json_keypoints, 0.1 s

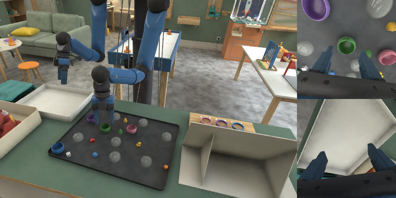R 478 -145 134, 31 5 -95, 39 90 18, 94. L 541 235 65, 13 11 -99, -64 77 0, 60. Base. Camera 994 745 625, -71 -44 -55, -55 84 4
{"right": {"points": [441.1, -151.4, 248.4, 455.4, -196.4, 124.2, 500.4, -93.6, 144.5]}, "left": {"points": [525.3, 221.6, 183.7, 515.4, 265.5, 65.5, 566.6, 204.1, 65.5]}, "base": [0.0, 0.0, 0.000]}

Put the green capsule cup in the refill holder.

{"right": {"points": [441.3, -151.6, 248.3, 455.5, -196.5, 124.1, 500.5, -93.7, 144.4]}, "left": {"points": [525.3, 221.8, 174.4, 515.6, 265.5, 56.1, 566.8, 204.1, 56.2]}, "base": [0.1, 0.0, 0.000]}
